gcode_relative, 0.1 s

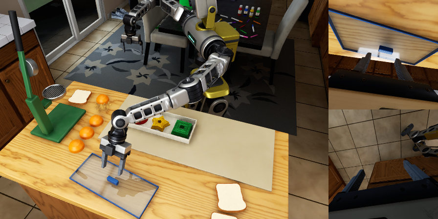R 380 -320 1022, 0 0 -100, -84 54 0, 110. L 629 512 1019, 32 35 -88, -73 68 0, 66. Base. Camera 579 1074 1843, -20 -69 -69, -96 29 -1

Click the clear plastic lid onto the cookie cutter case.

T2 G91 G1 X1.4 Y5.2 Z-6.6 A0.4 B-0.5 C-0.6 S66.3
